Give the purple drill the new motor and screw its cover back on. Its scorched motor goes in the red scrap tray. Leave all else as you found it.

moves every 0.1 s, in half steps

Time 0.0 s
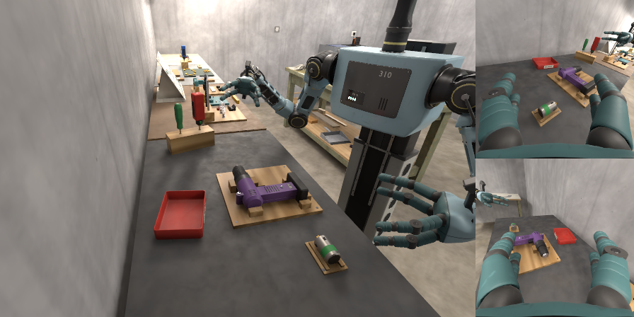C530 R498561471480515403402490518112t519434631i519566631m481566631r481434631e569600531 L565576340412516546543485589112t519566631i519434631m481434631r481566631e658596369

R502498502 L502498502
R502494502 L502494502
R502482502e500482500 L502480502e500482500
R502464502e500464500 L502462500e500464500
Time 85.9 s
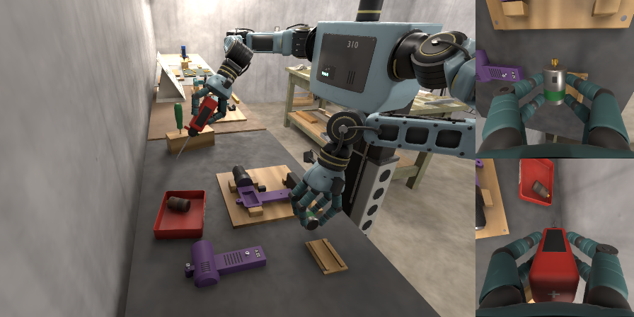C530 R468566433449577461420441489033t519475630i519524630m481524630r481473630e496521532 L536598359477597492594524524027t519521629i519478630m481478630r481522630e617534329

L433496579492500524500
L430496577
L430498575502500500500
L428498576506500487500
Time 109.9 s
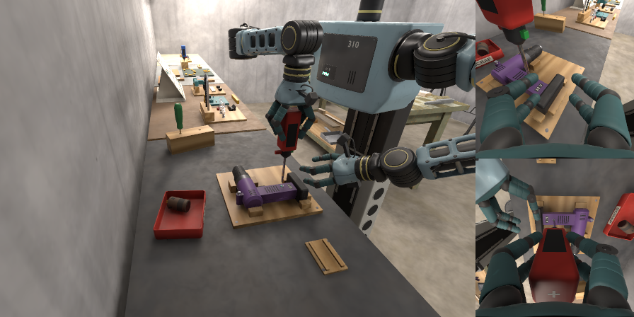C530 R529563397499600502404500473033t519475630i519524630m481524630r481473630e500517466 L549592397438544565571495571048t519532631i519468631m481468631r481532631e637521333

R502506502
R504518501
R504526501
R504526501
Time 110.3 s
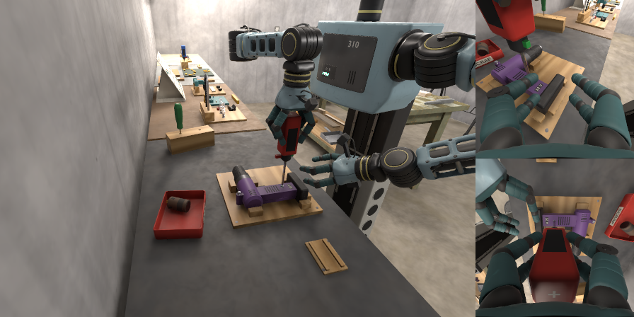C530 R529566396499600502404500473033t519475630i519524630m481524630r481473630e500518466 L549592397438544565571496571048t519532631i519468631m481468631r481532631e637521333

R502518502
hold
R498516502
hold
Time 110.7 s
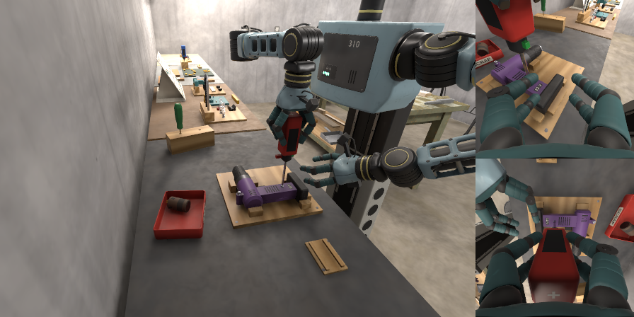C530 R529566396499600502404499473033t519475629i519524630m481524630r481473630e500518465 L549592397438544565571496571048t519532631i519468631m481468631r481532631e637521333

hold
hold
R501514504
hold
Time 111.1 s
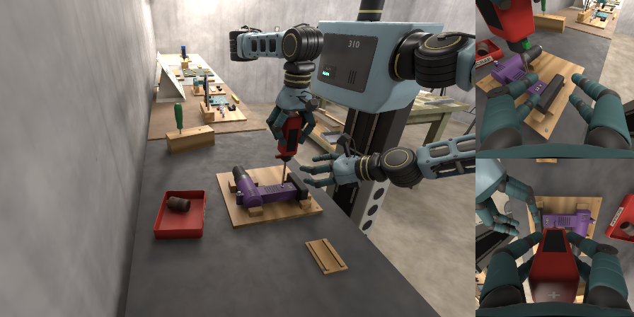C530 R529566396499600502404500473033t519475629i519524630m481524630r481473630e500519465 L549592397438544565571496571048t519532631i519468631m481468631r481532631e637521333

R500510502
hold
hold
R501508504
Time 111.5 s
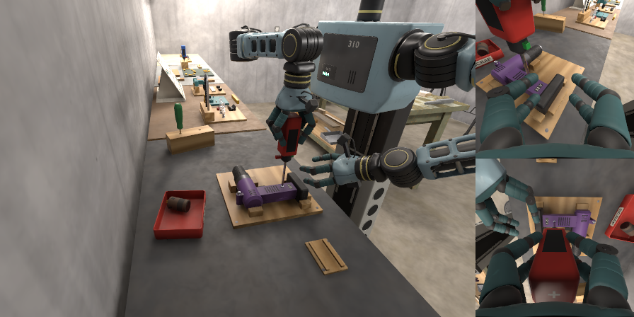C530 R529567396499600502404500473033t519475629i519524630m481524630r481473630e500519465 L549592397438544565571496571048t519532631i519468631m481468631r481532631e637521333

hold
R501508504
hold
hold
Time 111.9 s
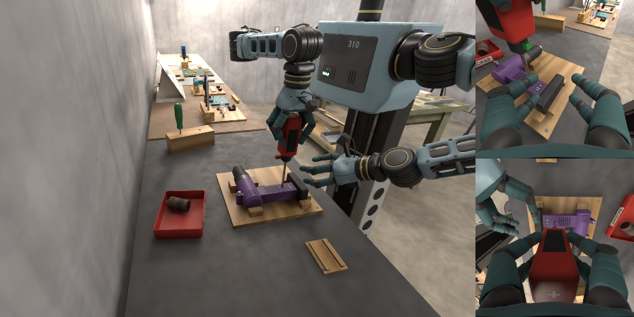C530 R529567396499600502404500473033t519475630i519524630m481524630r481473630e500519466 L549592397438544565571496571048t519532631i519468631m481468631r481532631e637521333

R501510504
hold
hold
hold
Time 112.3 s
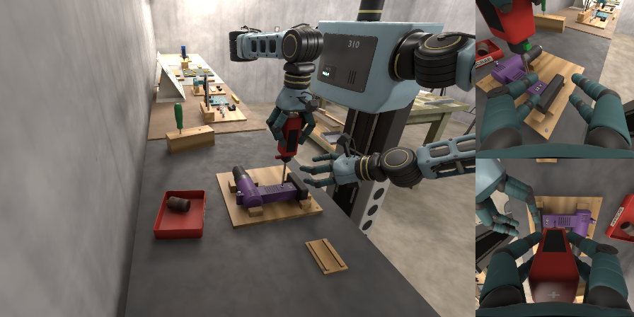C530 R529567396499600502404500473033t519475630i519524630m481524630r481473630e500519466 L549592397438544565571496571048t519532631i519468631m481468631r481532631e637521333

hold
hold
hold
hold
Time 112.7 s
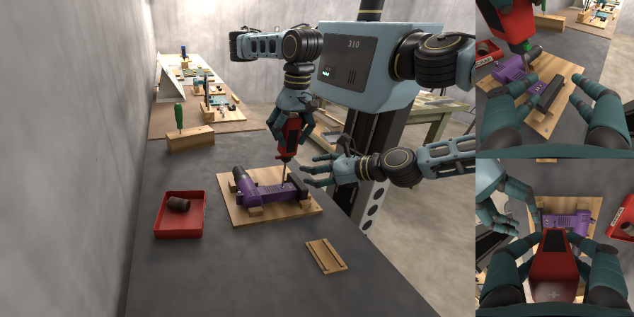C530 R529567396499600502404500473033t519475630i519524630m481524630r481473630e500519466 L549592397438544565571496571048t519532631i519468631m481468631r481532631e637521333

hold
hold
hold
hold
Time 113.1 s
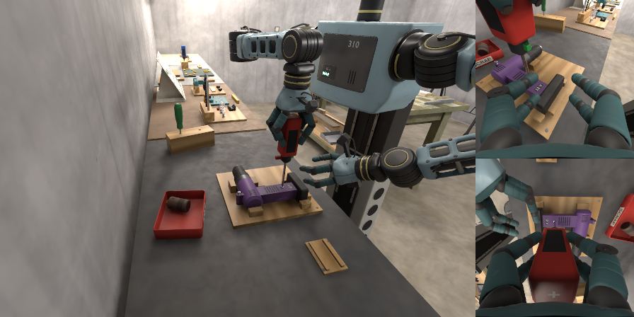C530 R529567396499600502404500473033t519475630i519524630m481524630r481473630e500519466 L549592397438544565571496571048t519532631i519468631m481468631r481532631e637521333

R500508502
hold
R500508502
R501508504
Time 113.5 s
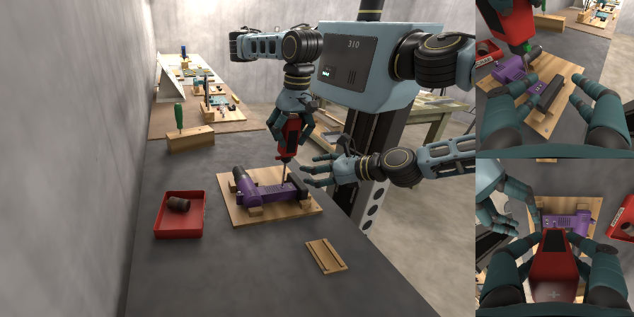C530 R529567396499600502404500473033t519475630i519524630m481524630r481473630e500519466 L549592397438544565571496571048t519532631i519468631m481468631r481532631e637521333

R501508504500500500500
hold
hold
hold
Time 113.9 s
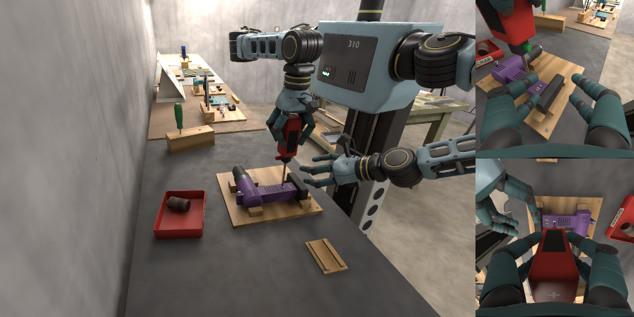C530 R529567396499600502404500472033t519475630i519524630m481525630r481474630e500519466 L549592397438544565571496571048t519532631i519468631m481468631r481532631e637521333

hold
hold
hold
hold
hold
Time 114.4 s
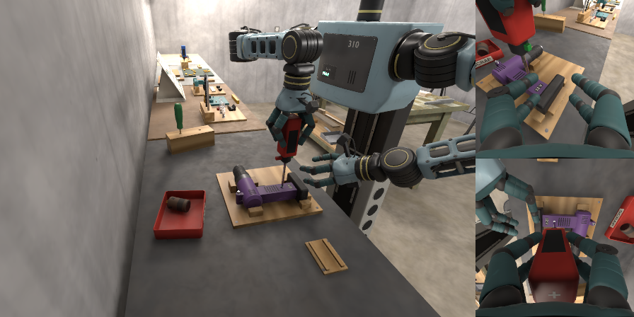C530 R529567396499600502404500471032t519475629i519524630m481525630r481474630e500519466 L549592397438544565571496571048t519532631i519468631m481468631r481532631e637521333

hold
hold
R501506504500488500500 L477506486
R501504504500474500500 L456514471
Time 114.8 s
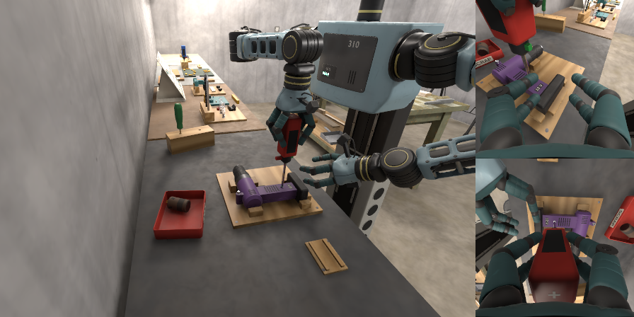C530 R529567397499600502406499467032t519476629i519524630m481525630r481474630e500519466 L547592396438544565571496571048t519532631i519468631m481468631r481532631e634523332

R500502502500472500500 L450516468
R500498502500480500500 L459512475
R501496504500488500500 L468508481
R503494504500490500500 L471508483
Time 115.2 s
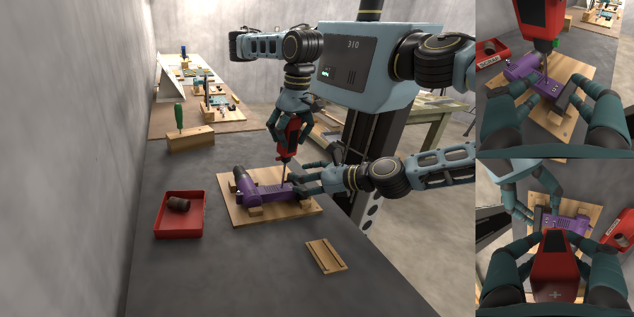C530 R529567396498600502410499456032t519476629i519524630m481525630r481474630e500519466 L540595391438544565571495570048t519532631i519468631m481468631r481532631e630525331

R503484504 L478510488
R500474502500496500500 L489514494
R475468496500502500500 L498516500
R439468488500508500500 L503518504
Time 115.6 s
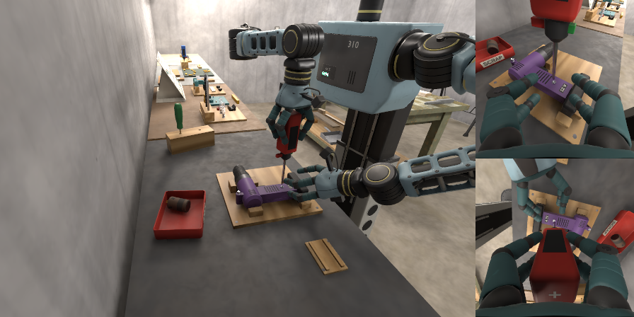C530 R528564396498600502411500454032t519476629i519524630m481525630r481474630e500517465 L537597389438544565571495571048t519532631i519468631m481468631r481532631e628527330

R409476481500516500500 L503514504
R395488478500524500500
R392496476500528500500 L500504502
R394500476500528500500
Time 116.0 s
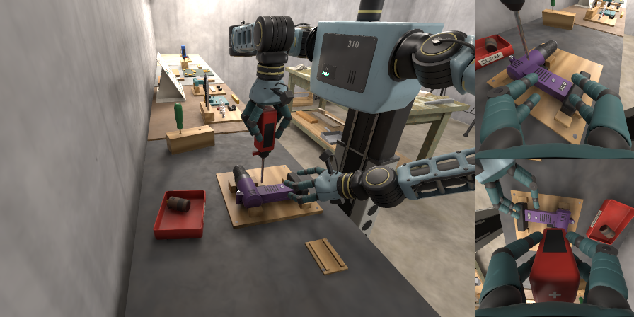C530 R511561392500600503406501465032t519476629i519524630m481525630r481474630e500515466 L537598389438544565571495571048t519532631i519468631m481468631r481531630e628528330

R413504481498520500500 Lr500501501
R439508488498512502500 Lr500501501
R467508496
R486504500 Lr500501501
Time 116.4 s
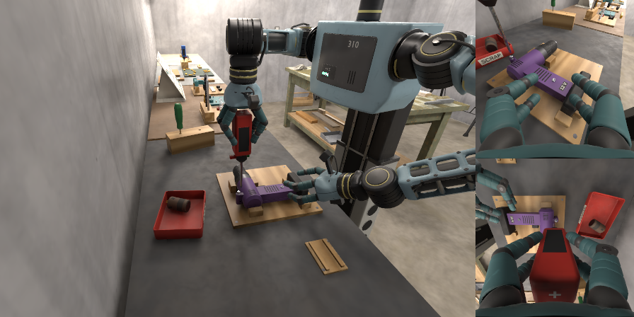C530 R498563389500600503403501474032t519476629i519524630m481525630r481474630e501515464 L537598389438544565571494571048t519532631i519468631m481468631r481532631e628528330

hold
R500498502
hold
Lr500502501
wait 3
R501500504
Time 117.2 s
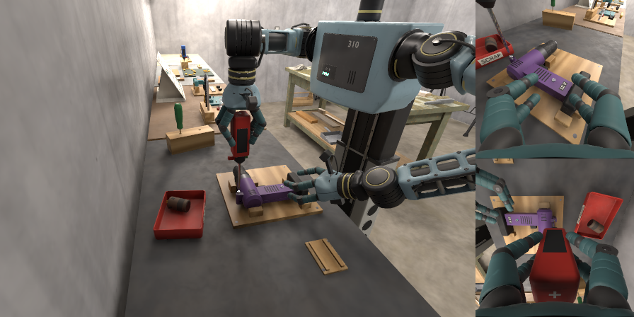C530 R497563388499600503403500474032t519476629i519524630m481525630r481474630e502515463 L537598389438544565571494571048t519532631i519468631m481468631r481531631e628528330

R501510506
R501518506500498502500 Lr500503500
R501520506
R501518504
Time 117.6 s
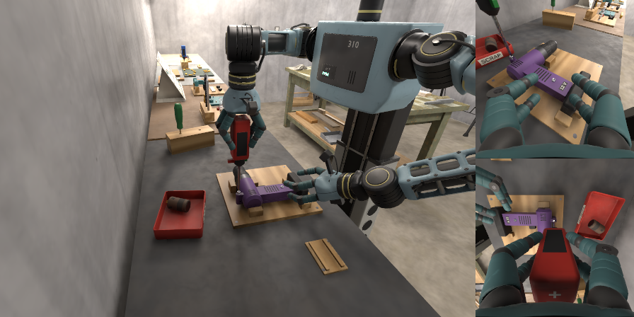C530 R497566389498600503404499474032t519476629i519524630m481525630r481474630e501517464 L537598389438544565571495571048t519532631i519468631m481468631r481532631e628528330

R501514504
Rt499525490m500459478r500539481 Lr500503501
hold
Lr500504501
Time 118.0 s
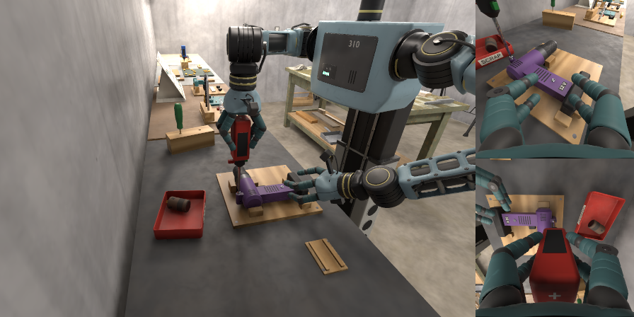C530 R497566389498600502404499473032t519476629i519524630m481525630r481474630e501517464 L537598389438544565571495571048t519532631i519468631m481468631r481531631e628529330

R498512502500500498500
Lr500505501
hold
hold
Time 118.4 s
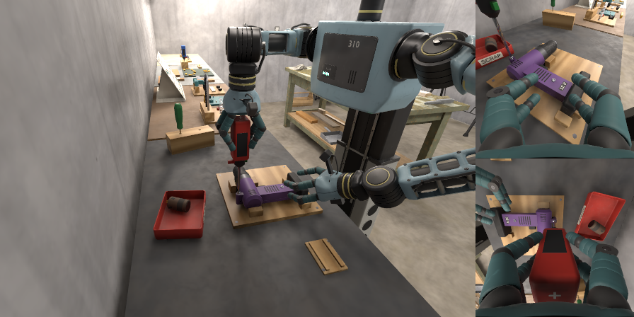C530 R497567389499600502404499473032t519476629i519524630m481525630r481474630e501517464 L537598389438544565571495571048t519532631i519468631m481468631r481531631e628529330

hold
Lr500505501
hold
hold
